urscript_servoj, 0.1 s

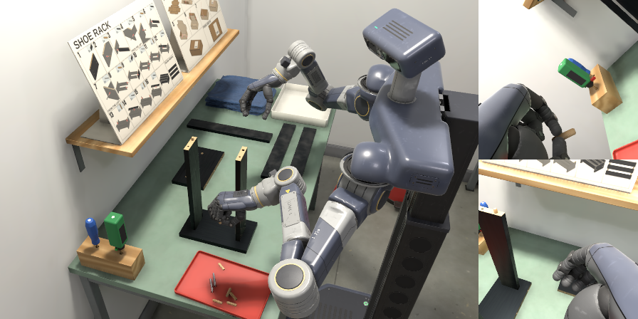R joints 45 69 -42 118 69 -99 64, 443 -118 371, 0 50 -87, 100 -1 -1, 50, tips 15 14 125, 21 79 125, 4 79 126, -12 80 122, -28 82 109. L joints 66 76 -101 137 11 -95 71, 434 262 242, 33 34 -88, -92 -10 -38, 0, tips 18 -36 106, 19 -54 108, 7 -45 63, -10 -42 56, -22 -41 51. Torso joints 611. Base. Camera 138 1000 1093, 24 -75 -62, -95 -31 0
servoj([0.7809, 1.2090, -0.7365, 2.0667, 1.2054, -1.7275, 1.1114]) # right
rq_move(122) # right
set_thumb([0.015, 0.014, 0.125]) # right
set_index([0.021, 0.079, 0.125]) # right
set_middle([0.004, 0.079, 0.126]) # right
set_ring([-0.012, 0.080, 0.122]) # right
set_little([-0.028, 0.082, 0.109]) # right
servoj([1.1484, 1.3352, -1.7580, 2.3926, 0.1907, -1.6567, 1.2423]) # left
rq_move(255) # left
set_thumb([0.018, -0.036, 0.106]) # left
set_index([0.019, -0.054, 0.108]) # left
set_middle([0.007, -0.045, 0.063]) # left
set_ring([-0.010, -0.042, 0.056]) # left
set_little([-0.022, -0.041, 0.051]) # left
set_torso([0.611])
set_base([0.000, 0.000, 0.0000])

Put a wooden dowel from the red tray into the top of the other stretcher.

set_thumb([0.016, 0.014, 0.125]) # right
set_ring([-0.013, 0.079, 0.121]) # right
servoj([1.0981, 1.4318, -1.6693, 2.4163, 0.2552, -1.6752, 1.1221]) # left
set_thumb([0.018, -0.041, 0.104]) # left
set_index([0.019, -0.049, 0.105]) # left
set_ring([-0.011, -0.043, 0.057]) # left
set_base([0.000, 0.000, 0.0002])
